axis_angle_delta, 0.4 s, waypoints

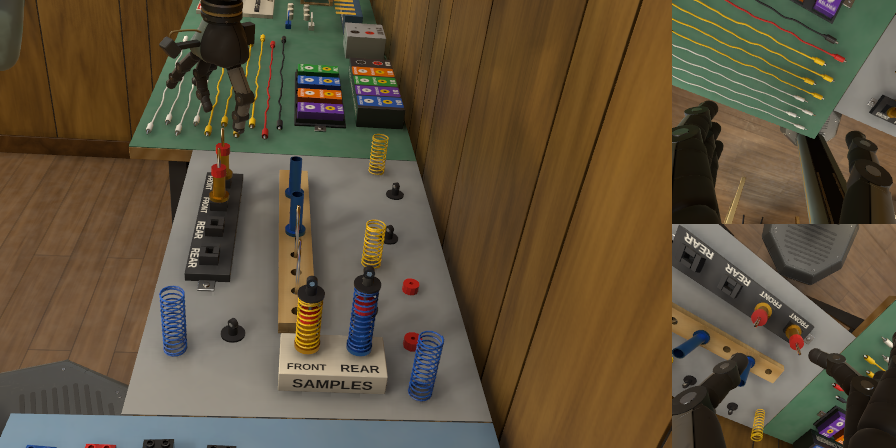R 389 -72 984, -2 3 -100, -37 93 4, 63, tips 0 -48 145, 23 102 129, 0 33 147, -23 98 133. L 446 276 1079, 0 0 -100, 0 -100 0, 126, tips 0 76 145, 23 -74 147, 0 -74 147, -23 -74 147. Base. Camera 153 -1054 1451, 35 76 -55, 93 -37 8

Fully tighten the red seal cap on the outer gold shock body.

right position: 0.6 1.5 -2.1; rotation: 0.00 0.00 1.00 31.0; gripper: 4.1; thumb: 0.0 1.5 0.0; index: 0.0 0.0 0.0; middle: 0.0 -0.7 0.0; ring: 0.0 0.4 -0.3
left position: 0.0 0.0 0.0; rotation: 0.16 -0.99 -0.03 0.1
base: 0.0 0.0 0.0
